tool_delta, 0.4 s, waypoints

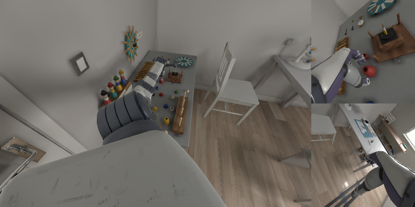R 517 194 174, 0 100 0, 94 0 33, 96, tips 15 -12 123, 21 106 124, 4 106 125, -13 107 122, -28 104 102. L 52 604 837, 0 100 0, -1 0 -100, 48, tips 15 -15 124, 24 -78 126, 6 -79 125, -10 -41 66, -22 -39 60. Base. Head 71 48. Camera 1435, 0 75 67, 100 0 0

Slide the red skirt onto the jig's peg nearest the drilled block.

R500500500 L501500530500500500487t500494500i500508500m500507500r500500500l501500500 B500500500
